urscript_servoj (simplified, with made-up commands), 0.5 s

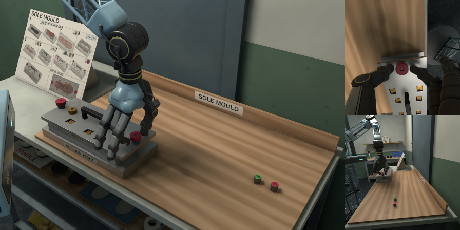R joints -78 52 -66 135 74 48 114, 472 181 119, 0 0 -100, -91 -41 0, 40, tips 0 -34 176, 30 103 173, 0 29 178, -30 102 173. Torso joints 599. Base. Camera 314 -640 729, 26 79 -55, 95 -32 0
servoj([-1.3620, 0.9047, -1.1461, 2.3531, 1.2831, 0.8387, 1.9858])
rq_move(189)
set_thumb([0.000, -0.034, 0.176])
set_index([0.030, 0.103, 0.173])
set_middle([0.000, 0.029, 0.178])
set_ring([-0.030, 0.102, 0.173])
set_torso([0.599])
set_base([0.000, 0.000, 0.0000])

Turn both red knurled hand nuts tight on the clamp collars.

servoj([-1.2869, 0.7994, -1.0399, 2.3519, 1.2005, 0.7227, 1.1581])
rq_move(187)
set_thumb([0.000, -0.033, 0.176])
set_index([0.030, 0.124, 0.158])
set_middle([0.000, 0.031, 0.178])
set_ring([-0.030, 0.124, 0.158])
set_base([0.000, 0.000, -0.0003])
